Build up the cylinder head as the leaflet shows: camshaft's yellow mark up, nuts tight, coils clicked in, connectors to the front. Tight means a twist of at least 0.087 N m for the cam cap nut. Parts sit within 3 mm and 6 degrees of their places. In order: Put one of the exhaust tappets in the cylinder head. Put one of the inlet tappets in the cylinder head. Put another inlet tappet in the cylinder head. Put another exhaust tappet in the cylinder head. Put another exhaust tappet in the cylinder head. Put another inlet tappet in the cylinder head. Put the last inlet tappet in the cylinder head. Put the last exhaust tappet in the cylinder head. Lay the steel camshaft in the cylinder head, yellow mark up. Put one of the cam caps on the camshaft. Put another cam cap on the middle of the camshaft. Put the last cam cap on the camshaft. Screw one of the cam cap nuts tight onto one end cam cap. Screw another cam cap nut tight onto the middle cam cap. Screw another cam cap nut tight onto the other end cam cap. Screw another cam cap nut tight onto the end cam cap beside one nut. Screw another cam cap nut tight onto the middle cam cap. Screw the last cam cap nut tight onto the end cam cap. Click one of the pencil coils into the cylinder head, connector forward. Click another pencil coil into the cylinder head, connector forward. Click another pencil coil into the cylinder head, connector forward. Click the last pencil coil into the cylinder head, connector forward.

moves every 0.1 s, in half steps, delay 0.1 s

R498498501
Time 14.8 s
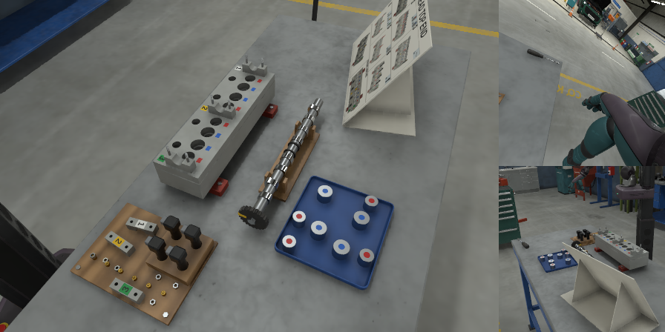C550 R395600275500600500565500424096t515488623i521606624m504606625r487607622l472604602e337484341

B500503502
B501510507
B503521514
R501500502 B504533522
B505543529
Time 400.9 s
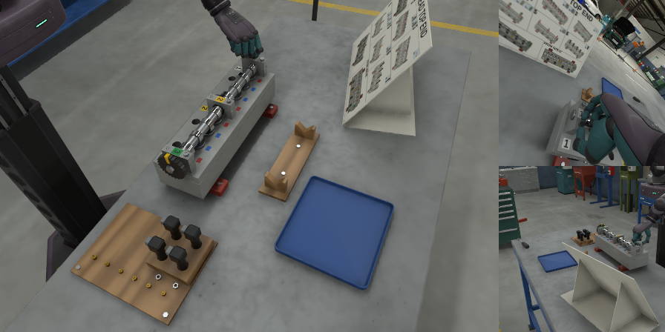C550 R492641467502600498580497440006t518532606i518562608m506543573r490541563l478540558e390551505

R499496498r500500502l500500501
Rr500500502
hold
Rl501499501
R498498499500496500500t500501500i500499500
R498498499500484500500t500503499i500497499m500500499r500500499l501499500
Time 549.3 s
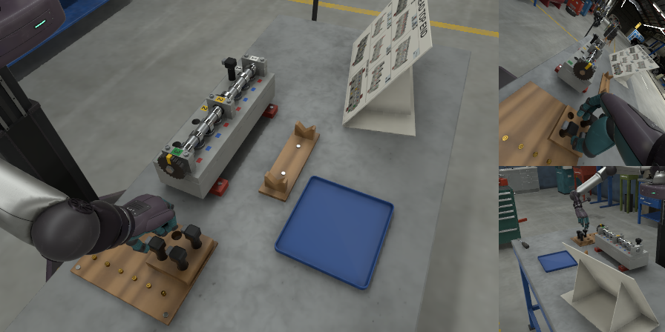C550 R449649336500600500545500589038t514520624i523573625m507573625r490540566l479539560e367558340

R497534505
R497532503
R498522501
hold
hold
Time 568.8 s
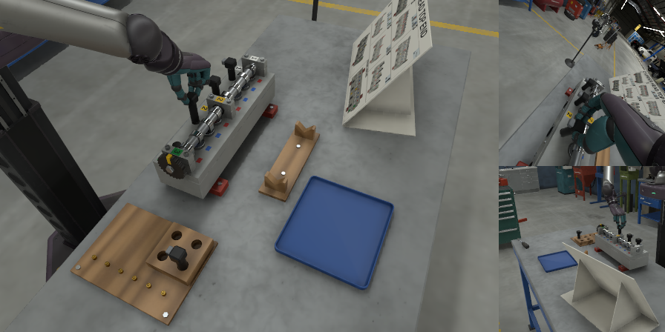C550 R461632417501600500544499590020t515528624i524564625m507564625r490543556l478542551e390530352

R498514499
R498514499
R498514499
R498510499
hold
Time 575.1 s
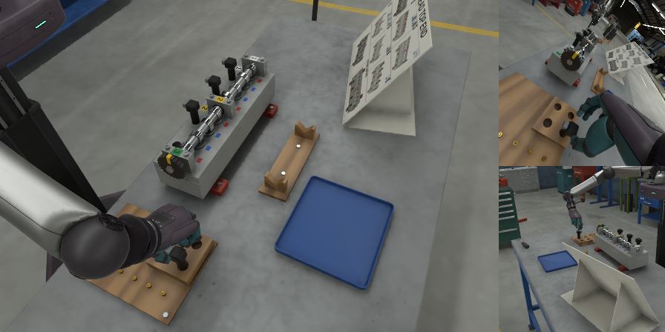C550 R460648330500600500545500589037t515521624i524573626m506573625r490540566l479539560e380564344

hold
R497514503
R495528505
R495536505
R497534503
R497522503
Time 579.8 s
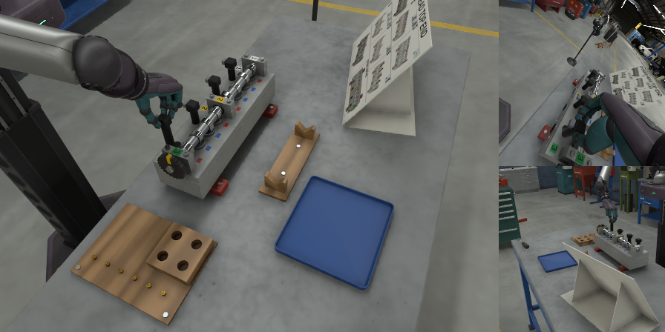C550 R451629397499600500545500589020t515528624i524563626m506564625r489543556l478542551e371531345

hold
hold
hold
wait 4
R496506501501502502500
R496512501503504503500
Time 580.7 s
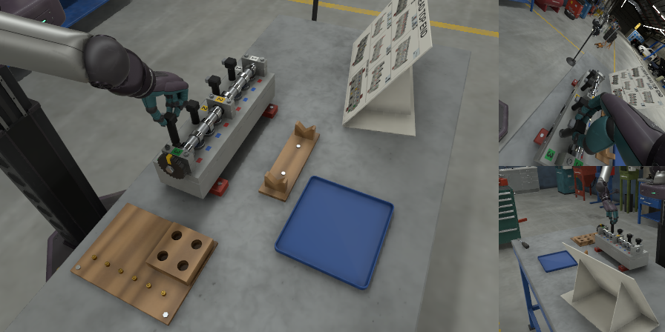C550 R451629398500600500545500589020t515528624i524563626m506564625r489543556l478542551e372531345

R498514501503504503500
R498512501
R499510502
R498512501
R499514502
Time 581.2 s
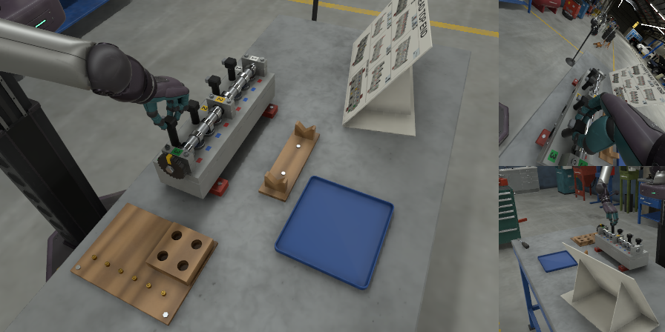C550 R451632398498600502546499589020t515528624i524563626m506564625r489543556l478542551e373534345

R498514499
R498514499
R498514499
Rt503522493i498486495m500489495
hold
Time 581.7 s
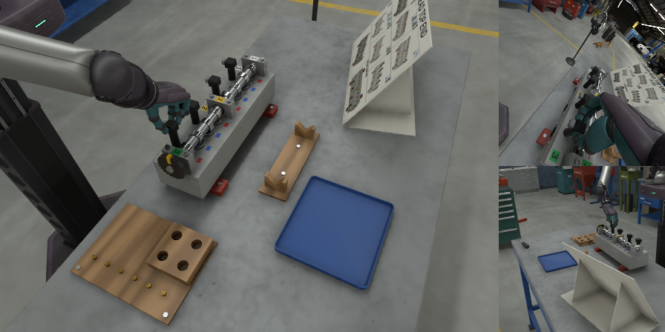C550 R451636398498600502547499588020t515528624i524563626m506564625r489543556l478542551e374536344

hold
hold
R497500503498502499500
R499502504498504499500
R499508504
R499512502498502499500
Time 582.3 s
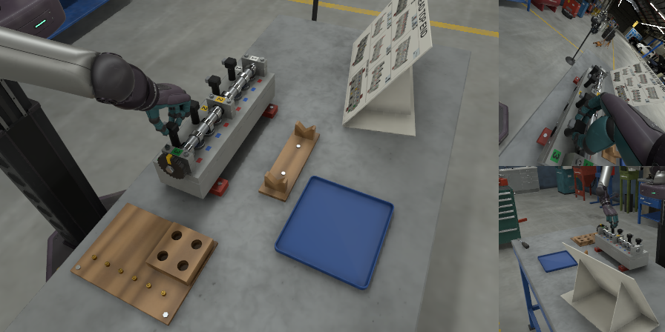C550 R451637398499600501548500588020t515528624i524563626m506563625r489543556l478542551e374535344

R498516501
R496518499
R498522499
R498524499
hold
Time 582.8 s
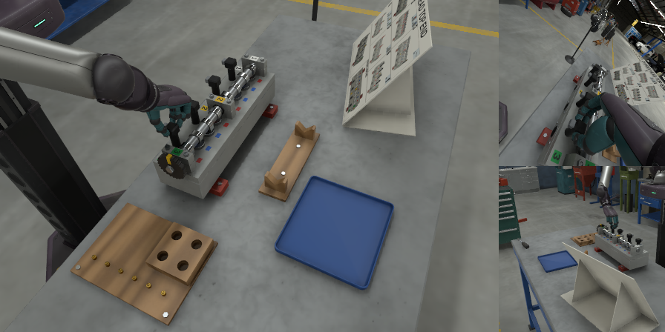C550 R451638398499600501548500588020t515527624i524562625m506562624r489543556l478542551e375536345

R496518499
R496508499
R496498499
R496494499
R496490499
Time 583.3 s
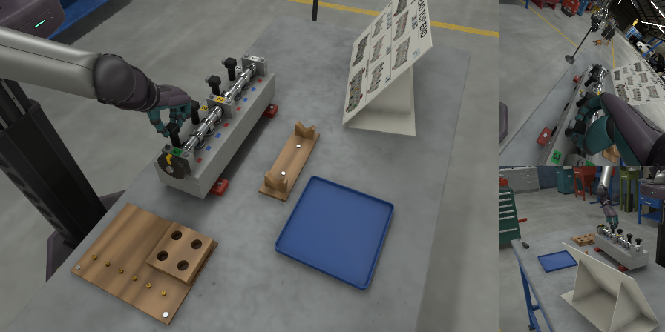C550 R451638398499600501548500588020t515527624i524562625m506562624r489543556l478542551e375535345

hold
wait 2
R498496499t501512497i499493498m500495498
R498498499t500499500i500499500m500499500
Rt500498500i500502500m500502500
Rt500496500i500504500m500504500
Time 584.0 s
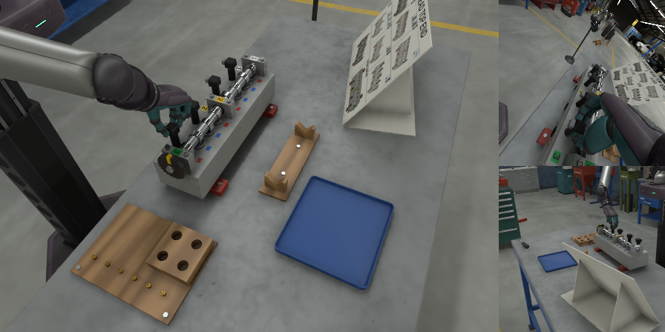C550 R451637398499600501548500588024t515525624i524564626m506564625r489543556l478542551e375535345

Rt500493500i500510500m500508500r500499502l500499501
R498494501t500495500i500509499m500508500r501497503l501497503
R498476501t500498500i500506500r500498506l500499504
R498450501t500497500i500505500m500505501r500499504l501499503
R492422500t500489500i500511500m500512500r500500503l500501504
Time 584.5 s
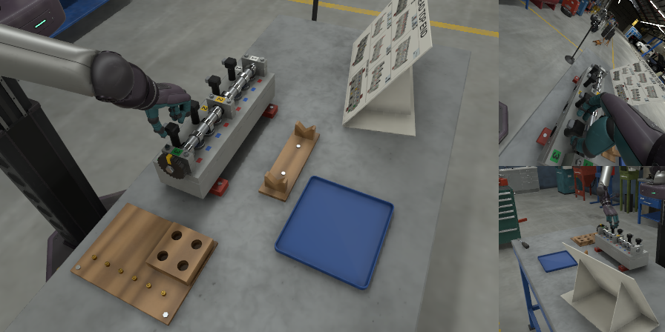C550 R451634398499600501548500588040t515519624i524574626m506574625r490540561l478540555e374533345

R487400503t500490500r500500502l501499504
R477392502m500507500r500500502l501499504
R472396503r500500502e445444515
R471416501r500500502e449458512
R477438500r500500502e459472508
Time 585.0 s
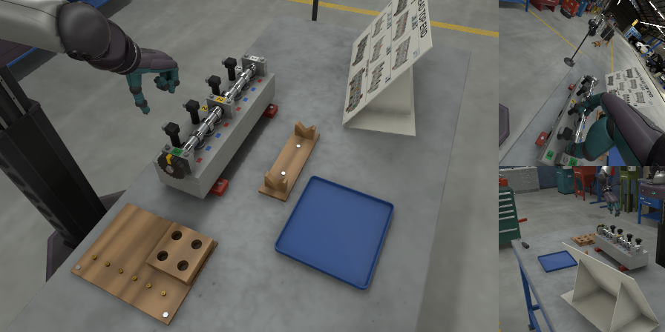C550 R447613398499600500548500588060t515509624i524584625m506584625r490540564l479539559e364520348

R485464500e478482507
Re491492504
hold
hold
hold
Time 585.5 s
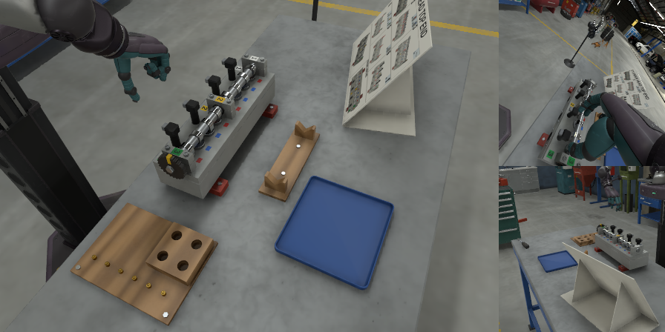C550 R446608398499600501548500588060t515509624i524584625m506584625r490540565l479539560e361518349

hold
hold
hold
hold
hold
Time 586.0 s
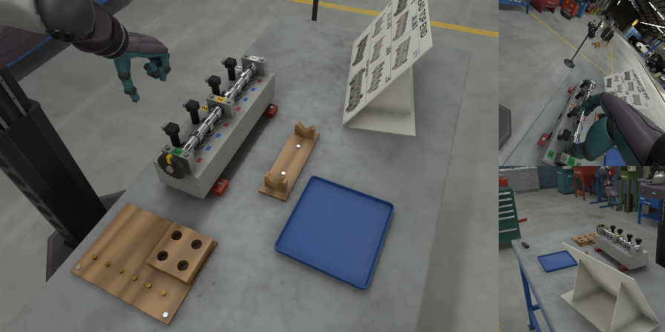C550 R446609398499600501548500588060t515509624i524584625m506584625r490540565l479539560e361518349

done
